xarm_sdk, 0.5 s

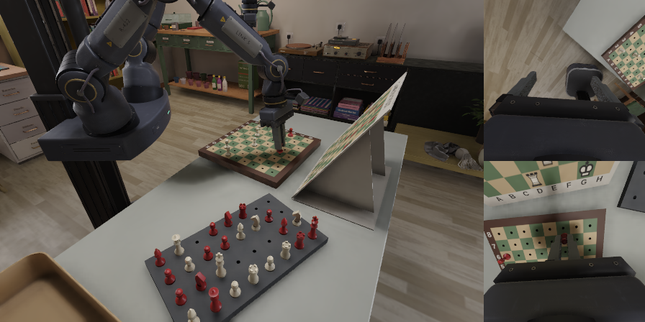R 588 -199 87, 14 -11 -98, -60 -80 0, 11. L 504 309 289, 0 0 -100, 0 -100 0, 110. Base. Camera 492 -877 468, -3 84 -55, 100 2 -2
right.set_servo_cartesian([587.8, -198.6, 86.8, 179.8, -9.9, -36.8])
right.set_gripper_position(86)
left.set_servo_cartesian([504.0, 308.9, 288.8, 180.0, 0.1, 0.0])
left.set_gripper_position(850)
base.move(0.0, 0.0, 0.0)

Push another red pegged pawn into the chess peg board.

right.set_servo_cartesian([596.2, -71.7, 94.1, 179.9, -9.9, -36.7])
right.set_gripper_position(0)
left.set_servo_cartesian([504.0, 309.2, 288.7, 180.0, 0.1, 0.0])
base.move(-0.1, 0.0, 0.0)
